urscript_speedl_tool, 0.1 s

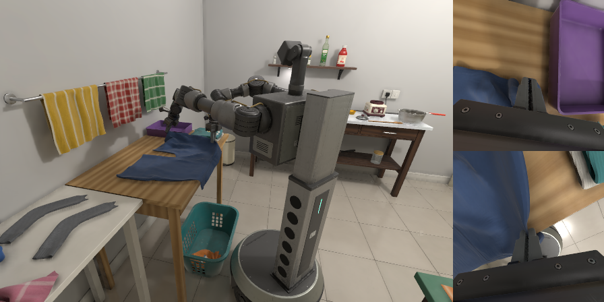R -74 541 1315, -6 100 -6, 57 8 82, 3. L -387 510 1409, -43 86 29, 37 -13 92, 3. Base. Camera 714, 1 42 91, 100 -2 0

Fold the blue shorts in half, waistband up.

speedl(in_tool([-0.013, -0.063, -0.086, 0.19, 0.02, -0.12]), a=5) # right
rq_move(243) # right
speedl(in_tool([0.079, -0.007, -0.137, -0.09, 0.06, -0.43]), a=5) # left
rq_move(241) # left
set_base([0.000, 0.000, 0.00])
